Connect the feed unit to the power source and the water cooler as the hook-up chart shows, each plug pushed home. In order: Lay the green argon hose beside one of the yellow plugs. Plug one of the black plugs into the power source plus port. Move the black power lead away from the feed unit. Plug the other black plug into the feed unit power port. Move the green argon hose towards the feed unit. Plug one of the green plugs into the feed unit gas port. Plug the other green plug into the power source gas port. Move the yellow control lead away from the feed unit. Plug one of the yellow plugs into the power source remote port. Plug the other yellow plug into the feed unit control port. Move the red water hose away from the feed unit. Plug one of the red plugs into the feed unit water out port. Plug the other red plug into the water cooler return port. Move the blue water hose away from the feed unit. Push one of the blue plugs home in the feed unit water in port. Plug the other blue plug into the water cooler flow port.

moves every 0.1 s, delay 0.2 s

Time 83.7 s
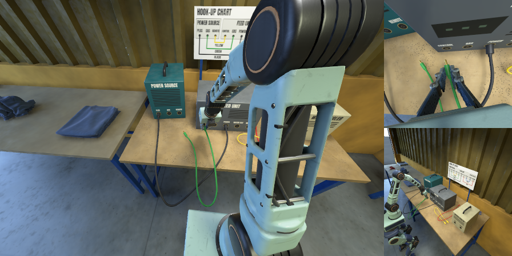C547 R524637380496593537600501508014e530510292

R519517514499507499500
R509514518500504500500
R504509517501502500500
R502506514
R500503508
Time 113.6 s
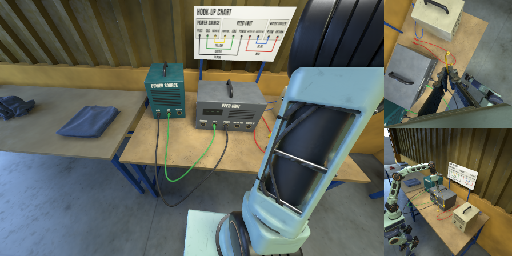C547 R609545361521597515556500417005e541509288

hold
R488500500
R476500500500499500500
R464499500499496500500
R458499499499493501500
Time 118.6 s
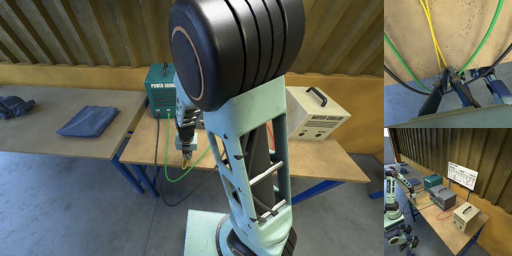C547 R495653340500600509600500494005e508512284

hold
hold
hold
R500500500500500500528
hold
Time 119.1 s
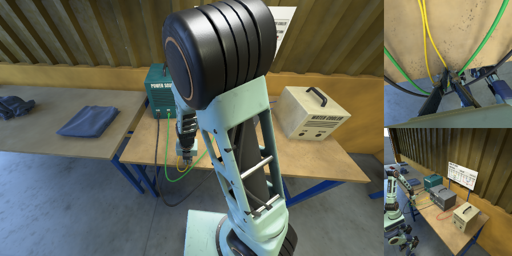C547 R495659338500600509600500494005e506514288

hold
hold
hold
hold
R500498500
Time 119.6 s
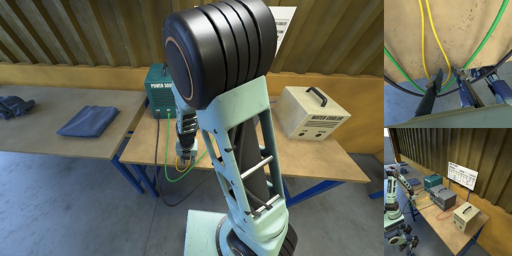C547 R495659338500600509600500494033e506514288

R500491500
R500482500
R500472500
R499467502
R498474510
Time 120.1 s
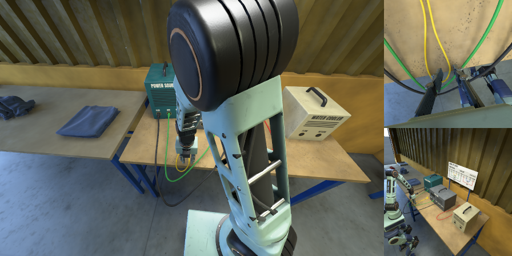C547 R495651337500600509600501494033e509510282

R497486519e496501500
R495492529502499499500e491505507
R495492536505498499500e492505510
R497493542508498500500e493506511
R497494548510498500500
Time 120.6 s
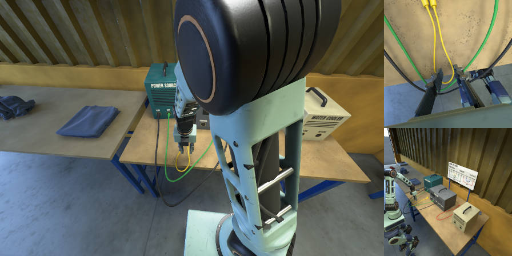C547 R494642347501599511600500495033e510509280

R497494550511497500500
R497495549511497500500
R497495549511497501500
R494495548510497501500
R491496541507498500500
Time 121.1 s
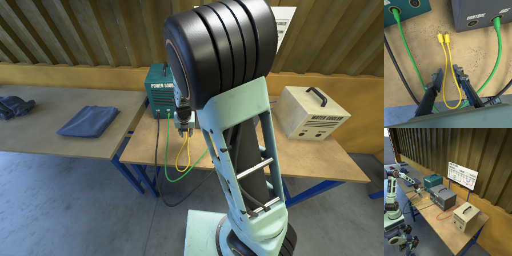C547 R493639373500596528600500500033e506514288

R488497531505499500500
R491497518
hold
R500500500
hold
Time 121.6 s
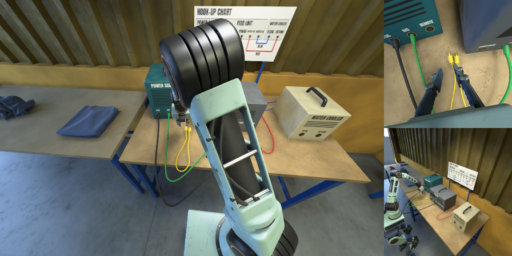C547 R489637390499593537600500502033e503519295

hold
hold
R506504505500500500497
R511509511
R508515520
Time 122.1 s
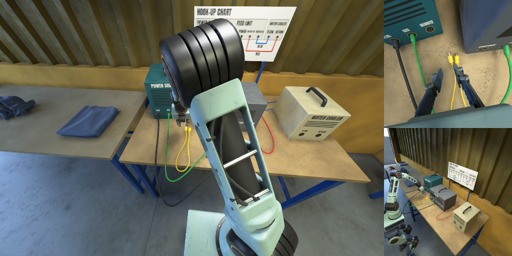C547 R489637390499593538600500503033e503519295

R502517525
R499521519
R499522510
R500514504
hold
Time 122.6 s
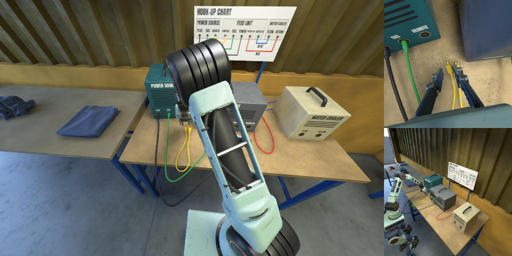C547 R492647400499593537600500502030e503526305

R500500500
hold
R500501501501500500500
R499503506507500501500
R498506513513500501500
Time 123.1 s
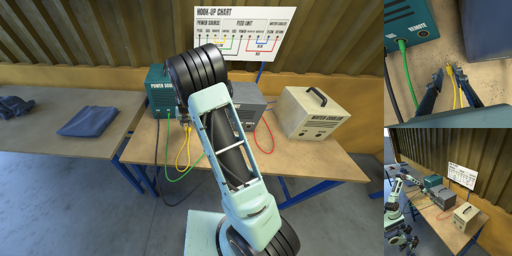C547 R492649401499593538600500503030e502528308

R497508515515500501500
R497508514514500501500
R499508509510501500500
R500510503
R499513500
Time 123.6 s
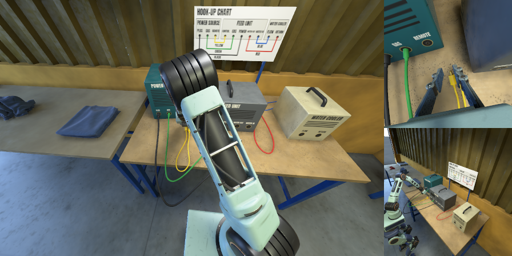C547 R491653407498582557600500502030e499530308

R500513500
R500512499
R500509498
R501505492
R501502485
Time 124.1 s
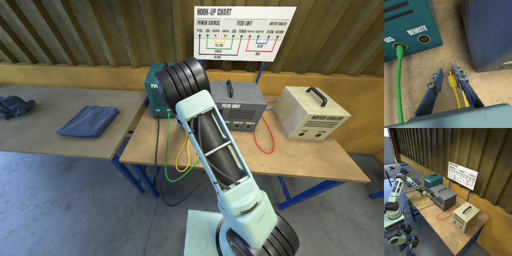C547 R491659407499581559600500502030e496535310

R501501481
R501501483
R501501489
R502502496
hold
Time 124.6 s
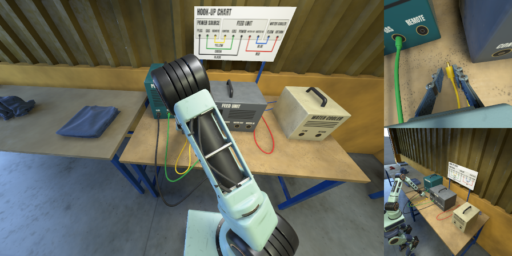C547 R491660400499581559600500502030e495532308

hold
R501502500499500500490
R501502500499500500490
R501502500499500500490
R499501500500499500479
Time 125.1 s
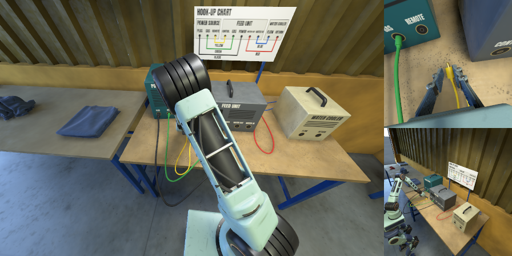C547 R492660400499581559600500502024e495532307

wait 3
R499501500
hold
hold
R499490500
R499478501498500500500
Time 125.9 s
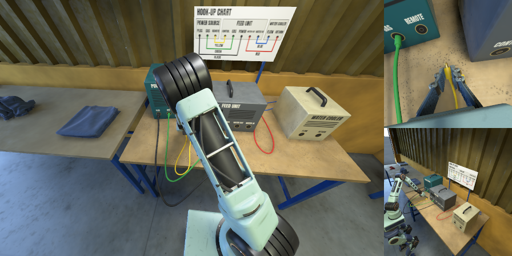C547 R492660399498581559600500502018e496532308

R497467504496500500500
R492464508492500499500
R482471518489499499500
R473482527487499499500
R476496530489499499500
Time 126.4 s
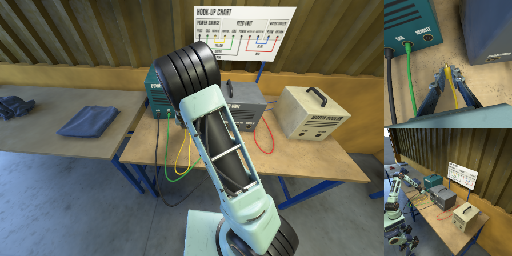C547 R490648401499585553600500503018e498526302

R483504529491499500500
R491508526494500501500
R496509523496500501500
R497508517
R499506514
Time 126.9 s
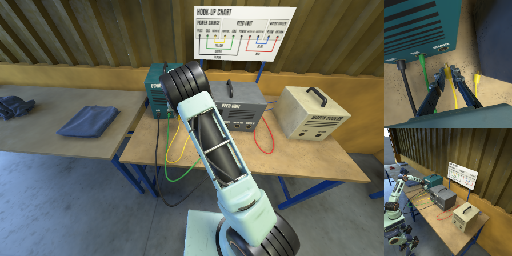C547 R480645416499594535600500504018e496539315

R500503508
hold
hold
hold
R500501504498500500500
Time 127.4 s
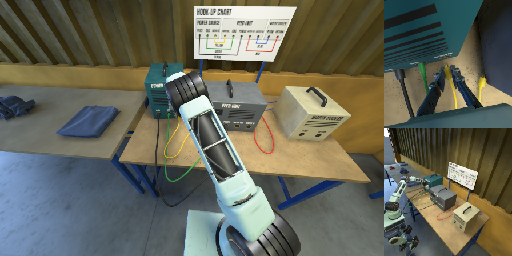C547 R480648422498594534600500504018e497545320

R500501507496500500500
R500503508496500500500
R500503508
R500503506
R500502504
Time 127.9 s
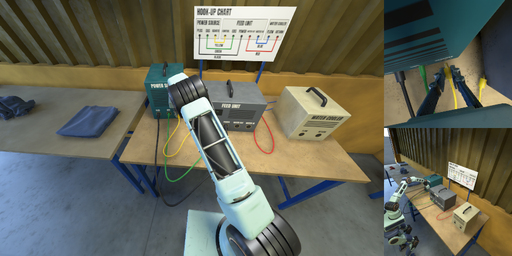C547 R479648424498595530600500504018e498549323

R500501503
R500500503
R500500503
R500500503
R499499503
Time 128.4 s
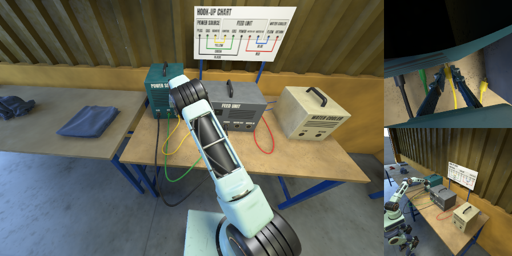C547 R480649427498595530600500504018e499553325

hold
hold
hold
R499499503
R499498506
R499498508
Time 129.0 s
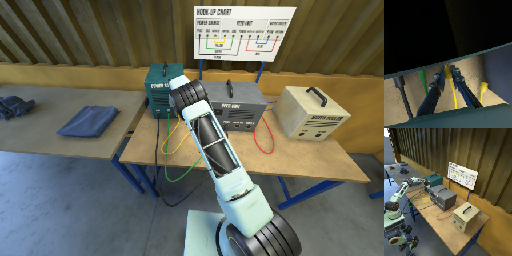C547 R480649427499596530600500504018e499553326

R499498509
R499498509
R499499511
R499499512
R498499513
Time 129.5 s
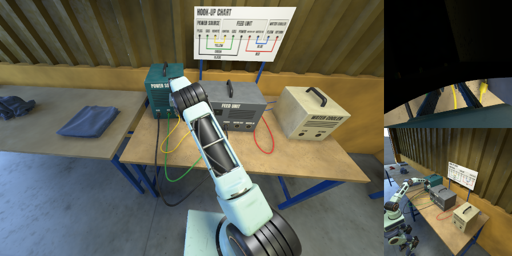C547 R480649429499596528600500504018e499556328

hold
R498499513
hold
hold
R499499507
R499499501504500500510
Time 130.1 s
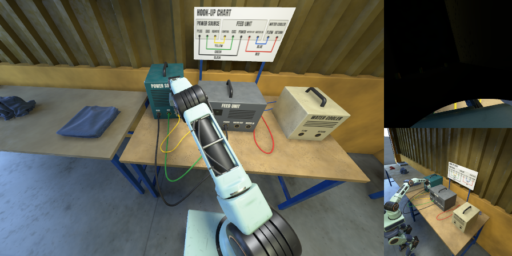C546 R479649430499596527600500504018e500558330

R499499500503500500508
R499499500
hold
hold
hold
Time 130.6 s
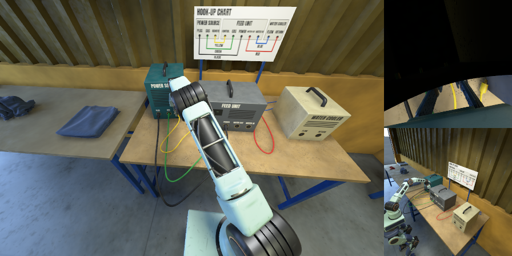C547 R480649429499596530600500504026e499555327

hold
hold
hold
hold
hold
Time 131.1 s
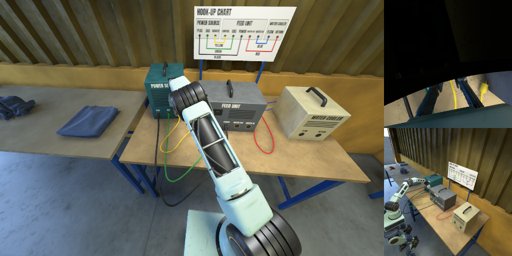C547 R479649429499595530600500504026e499555327

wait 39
R500500499
R501500492
R501500483
R501500479
R501500480e494483486
R501500488
hold
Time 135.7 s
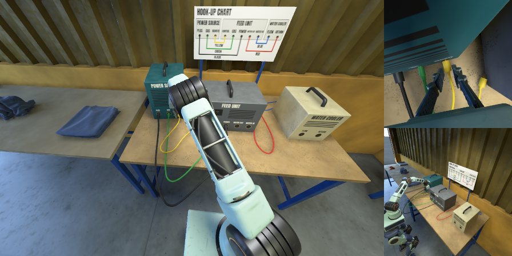C547 R480649423499595530600500504026e498548323

hold
R500501500500500500474
hold
hold
hold
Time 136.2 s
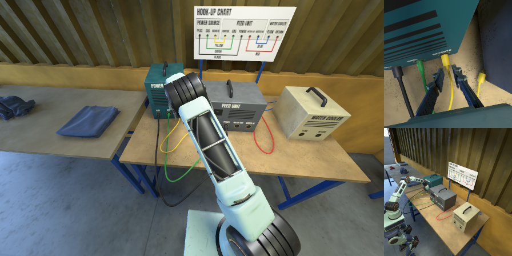C547 R480649420499595530600500504025e497546320

hold
hold
hold
hold
R500500503
R500500506
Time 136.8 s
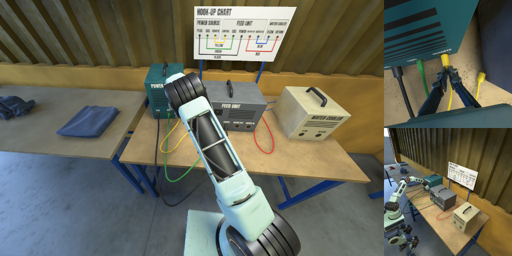C547 R480649420499595530600500504007e497546320

R500500509500500500500
R500499511
R499499513
R499499514
R499499517
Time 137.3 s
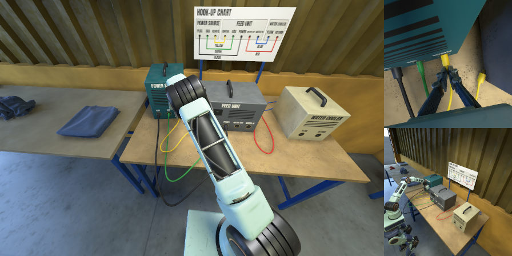C547 R480649421499596528600500504007e497548323

R499499519
R499499519
R499498516
R499498507
R500498500504500501524
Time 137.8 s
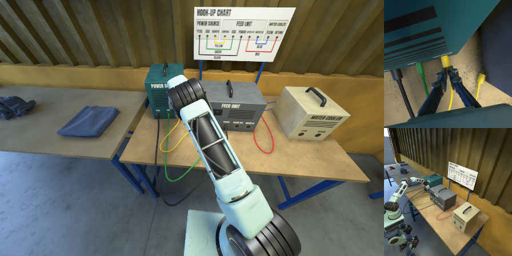C546 R480650423499597526600500504008e497551325

R500498499
R500498499
hold
hold
hold
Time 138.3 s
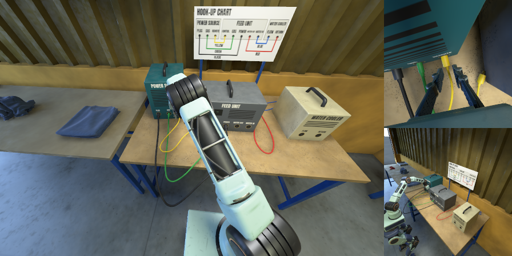C547 R480649421499596529600500504032e497548322

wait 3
R500500499
hold
R500499499501500500492
R500492494
R502483487500501500500
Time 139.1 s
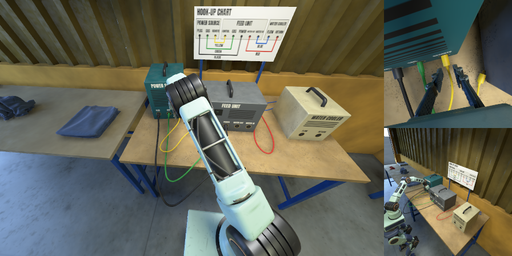C547 R480649421499595530600500504032e497547321

R505477481501507500500
R509477477501513499500
R513483477502515499500
R518489478502517499500
R521494479502518499500
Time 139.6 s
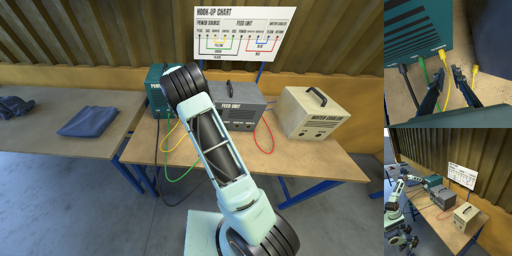C547 R482640413502595532600500494024e496537313

R522498480502518499500
R524503480502517499500
R525507481502515499500
R519514485501511499500
R512518490500506499500
